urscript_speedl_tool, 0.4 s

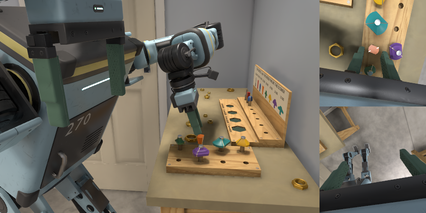R -89 94 304, 0 100 -1, -38 -1 -92, 110. L 99 300 658, 30 95 -6, -21 1 -98, 36. Base. Camera 396, -1 33 94, 100 4 0

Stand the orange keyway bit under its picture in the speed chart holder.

speedl(in_tool([0.000, 0.000, 0.000, 0.00, 0.00, 0.00]), a=5) # right
rq_move(0) # right
speedl(in_tool([-0.002, 0.006, 0.065, 0.00, 0.02, 0.02]), a=5) # left
rq_move(173) # left
set_base([0.000, 0.000, 0.000])
